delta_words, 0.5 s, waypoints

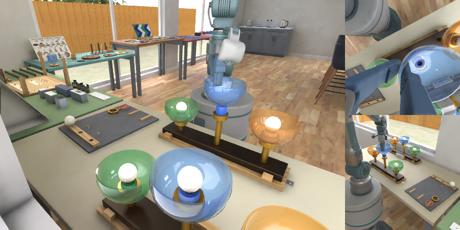R 163 218 716, 0 100 -3, 17 -3 -98, 6. Base. Camera 484, 0 44 90, 100 -1 0

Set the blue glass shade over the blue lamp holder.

R down 4 tipaway 0 close 6
